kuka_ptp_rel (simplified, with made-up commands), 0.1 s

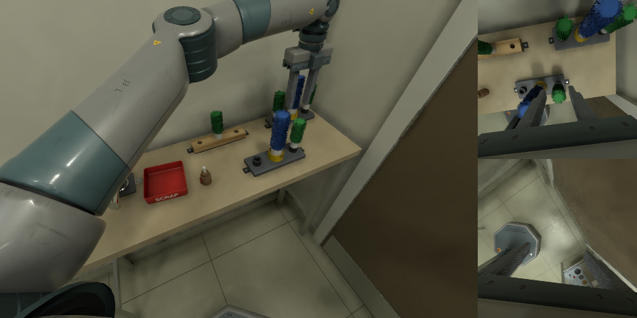R joints 28 105 -7 131 -66 97 -142, 334 -476 251, 0 0 -100, 0 -100 0, 128. L joints 102 1 -95 47 -78 94 -94, 748 -15 205, 0 -1 -100, 64 -77 0, 53. Torso joints 686. Base. Head 15 47. Camera 132 17 562, 66 18 -73, 26 -97 0

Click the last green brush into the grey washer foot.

R: PTP_REL {A1 0.10, A2 0.02, A3 -0.09, A4 0.03, A5 0.01, A6 -0.01, A7 0.00}
L: PTP_REL {A1 0.30, A2 2.34, A3 0.06, A4 1.50, A5 -0.04, A6 0.33, A7 -0.84}
L: GRIP(58.7)
